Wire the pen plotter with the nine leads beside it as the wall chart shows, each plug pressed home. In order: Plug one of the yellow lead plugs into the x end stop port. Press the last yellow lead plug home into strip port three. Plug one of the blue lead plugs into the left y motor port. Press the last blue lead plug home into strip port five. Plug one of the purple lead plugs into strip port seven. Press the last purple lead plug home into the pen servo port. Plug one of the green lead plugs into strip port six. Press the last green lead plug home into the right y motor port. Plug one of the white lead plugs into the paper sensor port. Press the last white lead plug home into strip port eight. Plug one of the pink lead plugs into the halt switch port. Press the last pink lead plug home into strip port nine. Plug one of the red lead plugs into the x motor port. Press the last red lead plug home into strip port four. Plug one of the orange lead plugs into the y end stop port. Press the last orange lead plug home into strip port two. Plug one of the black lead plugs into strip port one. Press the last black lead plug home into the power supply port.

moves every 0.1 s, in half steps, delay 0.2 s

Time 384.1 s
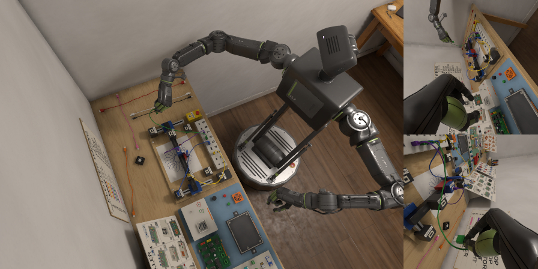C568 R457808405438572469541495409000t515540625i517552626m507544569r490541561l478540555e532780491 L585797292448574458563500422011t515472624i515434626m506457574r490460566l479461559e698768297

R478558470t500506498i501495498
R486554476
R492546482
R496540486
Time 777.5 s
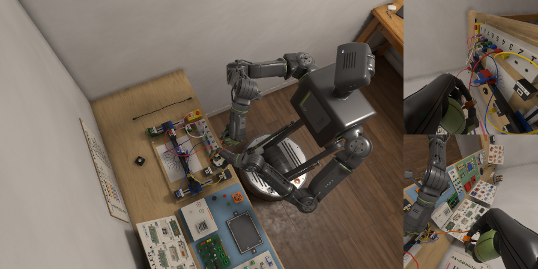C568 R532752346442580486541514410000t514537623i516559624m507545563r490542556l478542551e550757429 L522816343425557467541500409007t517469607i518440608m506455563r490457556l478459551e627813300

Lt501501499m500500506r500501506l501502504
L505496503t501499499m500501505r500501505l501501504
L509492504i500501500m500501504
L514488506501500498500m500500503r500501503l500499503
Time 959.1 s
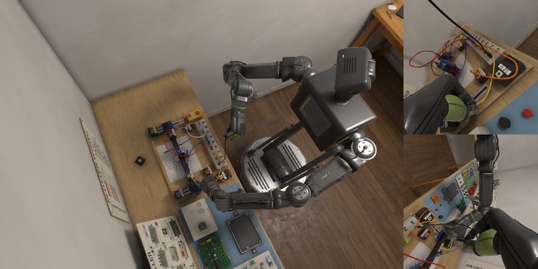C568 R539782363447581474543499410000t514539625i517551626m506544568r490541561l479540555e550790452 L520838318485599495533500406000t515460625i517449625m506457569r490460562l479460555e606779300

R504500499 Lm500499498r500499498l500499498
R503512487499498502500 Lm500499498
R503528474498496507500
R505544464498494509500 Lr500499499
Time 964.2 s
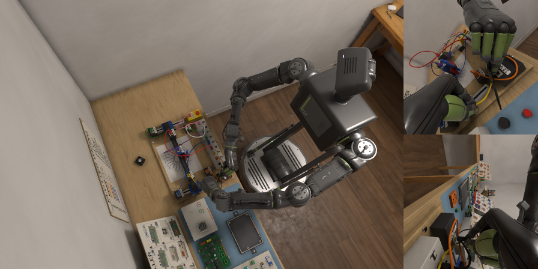C568 R538840335443565449555483418000t514542625i516552626m506544565r490542557l478541552e569822450 L521838318485599495533500406000t515460625i517449625m506456564r490458557l479459552e606779300

R503516503m500500499
R501516504
hold
R503516503
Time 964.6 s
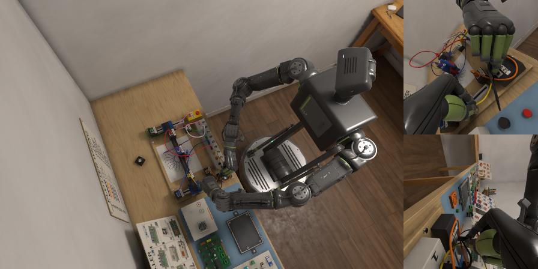C568 R538840335445567450554482417000t513543625i516553626m506545563r490543556l478542551e568822450 L521838318485599495533500406000t515460625i517449625m506456564r490458557l479459552e606779300

R505516505
R503516505
R501514504
R501514504
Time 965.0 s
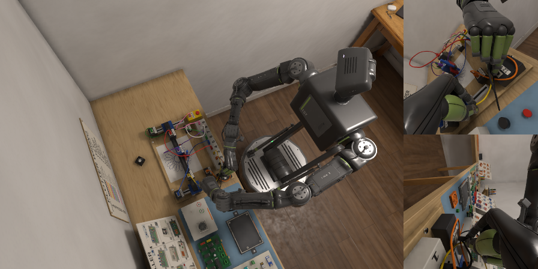C568 R538840335445567450554482417000t513543624i516554626m506545563r490543556l478542551e568822450 L521838318485599495533500406000t515460625i517449625m506456564r490458557l479459552e606779300

R503514505
hold
hold
R501514504
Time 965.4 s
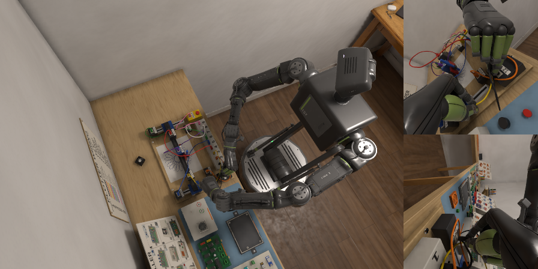C568 R538840335445567450554482417000t513543624i516554626m506545563r490543556l478542551e568822450 L521838318485599495533500406000t515460625i517449625m506456564r490458557l479459552e606779300

hold
hold
hold
R501518504507500496500
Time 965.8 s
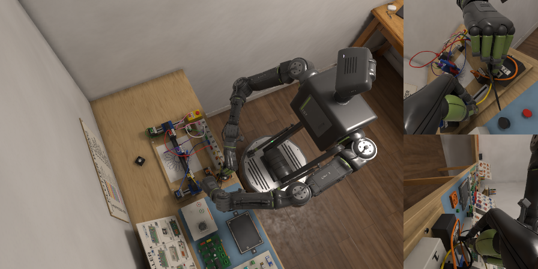C568 R538840335445567450554482417000t513543624i516554626m506545563r490543556l478542551e568822450 L521838318485599495533500406000t515460625i517449625m506456564r490458557l479459552e606779300

R502522506508500492500
R502526506510500489500t503508498i502487496
R500530508510500491500
R500532508509500494500t504509497i503484495m500500501l501500500
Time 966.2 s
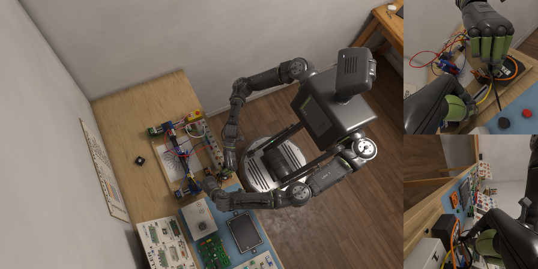C568 R538841335448570451553482417000t513544624i516555626m506545563r490543556l478542551e568821450 L521838318485599495533500406000t515460625i517449625m506456564r490458557l479459552e606779300

R500530506
R500528506
hold
hold
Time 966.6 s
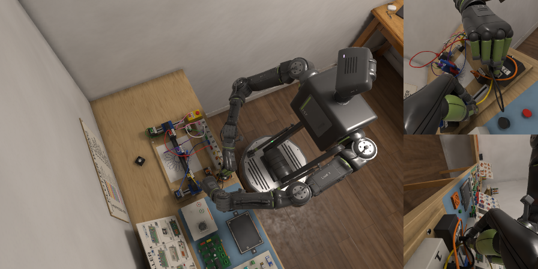C568 R538842335449572452553482417000t512545624i516556627m506545563r490543556l478542551e567821449 L521838318485599495533500406000t515460625i517449625m506456564r490458557l479459552e606779300

R502528508
hold
R500528508
hold
R503528510
R502528508
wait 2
R502520506 L504498501
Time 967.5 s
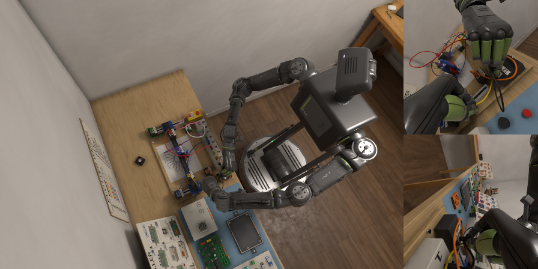C568 R538842335449572452553482417000t512545624i516556627m506545564r490543556l478542551e567821449 L521838318485599495533500406000t515460625i517449625m506456564r490458557l479459552e606779301

R502512501t504508498i502484495m500500499 L507498502
R504508499t503503499i501490497m500499502r500499502l500499501 L509498504t500495498i501504499m500500502r500500502l500501501
R506504498t503493500i500501499m500499507r500497504l501498503 L510498506t500504499i499494500m500500506l500501502
R504502501t503487500i499509499r500498508l500499505 Lt499511499i498487500m500502508r500500505l500501505
R504502501t503487500i498512499m500500506r500499507l500499504 Lt499511499i498484500m500501507r500501504l500501504
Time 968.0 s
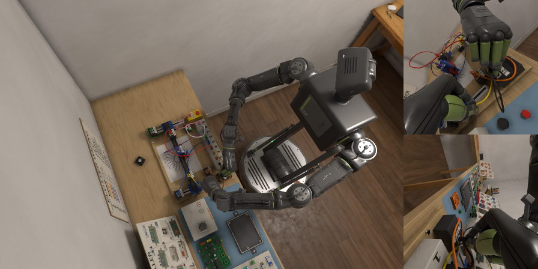C568 R538842335450573453553483417000t512544624i516554626m506545563r490543557l478542551e567821448 L522838319485599495533500406000t515460625i517449625m506456565r490458558l479459552e607779299

Rt504488500i499512498m500500505 Lt500509499i499487498m500500505l500501502
R504496501t503491500i500506499l500500502 Lt500504500i499494499m500499502r499500502l500500502
R510488506503500503500i500501500r500500502l500500502 Li500499500r500500502l500500502
R517480508507500504500t501496500i500498501 L504496501t500499500r500500502
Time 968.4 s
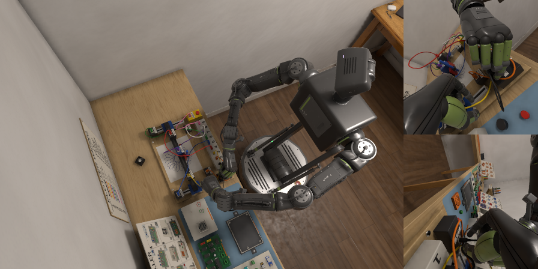C568 R539842335450574454552483416007t514532624i515563625m507544572r490540565l478540556e567821448 L522838319485599495533500406009t515471624i515436625m506457573r490459563l478460557e608779298

R523474510513500509500 L507486502t500499500
R527468516516500512500t500499500l501500501e494494491 L507472502i500501500r500501501l501500501
R532458527515502510500 L511458501r500501501
R536446540510502508500t499503501 L517450502
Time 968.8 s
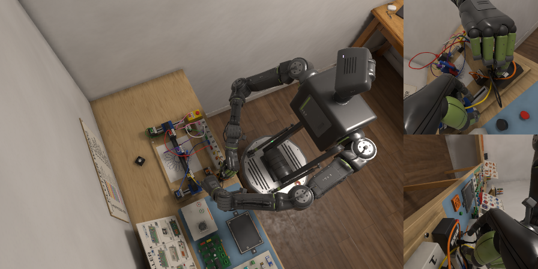C568 R541839336448574458553490416013t516526624i515564626m506544574r490540566l478540558e566820448 L522837319485599495533500406011t515471624i515434625m506456574r490459565l478460559e608778297

R533436555505502505500t499504501l500499501 L527440499499500502500r500500501l500501501
R529430569501504502500 L540436495498502507500
R512432584500504500500 L559436488497506513500e559464435
R497440596502504499500 L576440484496508518500
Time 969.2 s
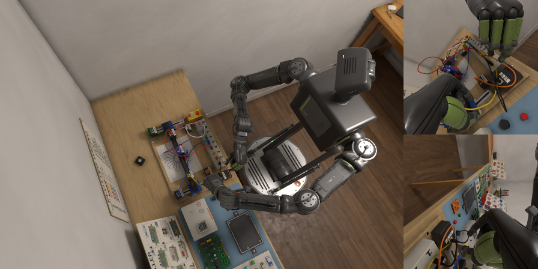C568 R548829345442574464552500415011t516528625i515564626m506544574r490540567l479540559e564817451 L525827319485599494533499406010t515471624i515435625m506456574r490460566l479461559e612773291

R482448604501504498500 L592448480495506520500
R474454606501504498500 L603454481494506522500e614478430
R469458608501504498500 L607460482494504522500e615480442
R467462608501504498500 L606470484495502520500e614490455
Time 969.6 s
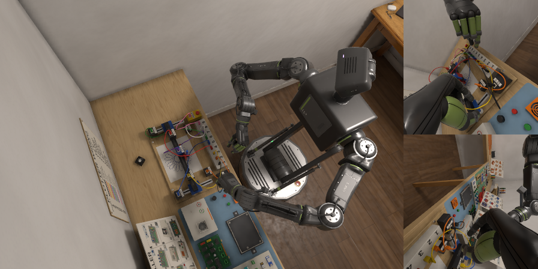C568 R547816364441574467550500413009t515530625i515564626m506544574r490540567l479539560e564809469 L540815315472596491529500404010t515471624i515435625m506456574r490460566l479461560e630765276

R464464605501504498500 L596478487496500518500e605498468
R462466599501504498500 L584482488495500514500
R464470590 L572488489497498511500
R468476581501502498500 L560490492496498509500
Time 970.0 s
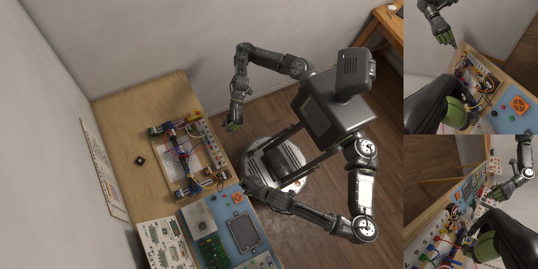C568 R540808387442575469547500412009t515530625i515564626m506544574r490540567l479539560e570796491 L561808311457589488528500404010t515471624i515435625m506456574r490460566l479461560e655763265

R474480567501504498500 L548492493498498507500
R480482555 L538494494498498507500
R483484546 L522498496
R487488537
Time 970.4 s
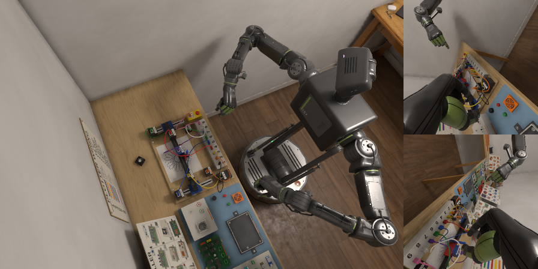C568 R533803405442576470545500411009t515530625i515564626m506544574r490540567l479539560e580783504 L574806309450585484529500404010t515471624i515435625m506456574r490460566l479461560e671764263

R493494520
hold
R502498499
hold
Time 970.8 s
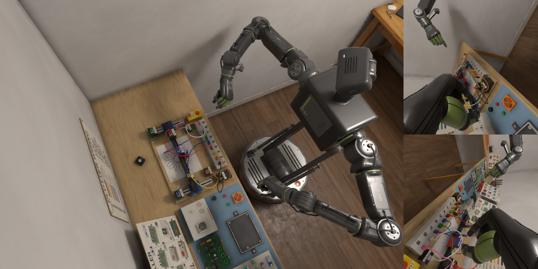C568 R530801412442576471545500411009t515530625i515564626m506544574r490540567l479539560e584775509 L576806309449585484530500405010t515471624i515435625m506456574r490460566l479461560e674764263

hold
hold
hold
hold
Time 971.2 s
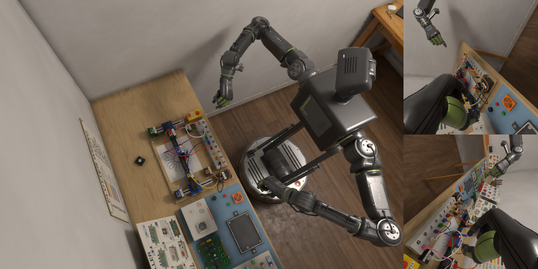C568 R530801412442576471545500411009t515530625i515564626m506544574r490540567l479539560e584775509 L576806309449585484530500405010t515471624i515435625m506456574r490460566l479461560e674764263

hold
hold
hold
hold
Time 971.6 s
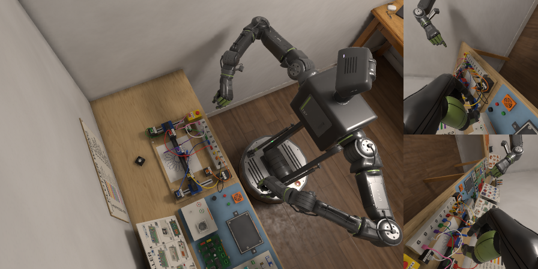C568 R530801412442576471545500410009t515530625i515564626m506544574r490540567l479539560e584775509 L576806309449585484530500405010t515471624i515435625m506456574r490460566l479461560e674764263

hold
hold
hold
hold
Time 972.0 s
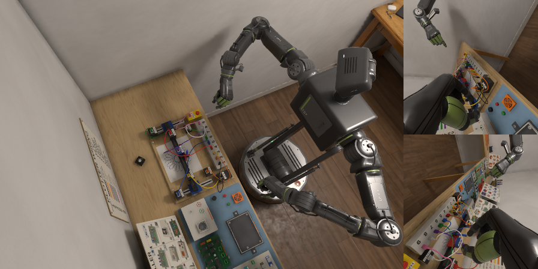C568 R530801412442576471545500410009t515530625i515564626m506544574r490540567l479539560e584775509 L576806309449585484530500405010t515471624i515435625m506456574r490460566l479461560e674764263

done
